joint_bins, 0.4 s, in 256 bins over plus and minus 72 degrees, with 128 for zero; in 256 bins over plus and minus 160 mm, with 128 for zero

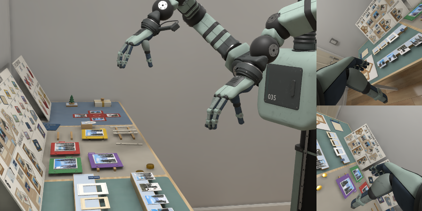R joints 157 52 55 108 74 -14 -38, 475 -294 328, 0 1 -100, 100 0 0, 81, tips 13 -10 103, 18 89 104, 3 90 105, -11 90 102. L joints 151 28 52 128 57 -1 4, 446 126 231, 0 1 -100, -100 0 0, 81, tips 13 10 103, 18 -89 104, 3 -89 105, -11 -90 102. Torso joints 686. Base. Camera 1107 925 469, -50 -85 -19, -87 50 3

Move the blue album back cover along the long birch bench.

128 129 128 128 128 128 127 255 128 128 128 128 128 128 128 128 128 128 128 128 128 127 128 128 128 128 129 255 128 128 128 128 128 128 128 128 128 128 128 128 128 170 179 120
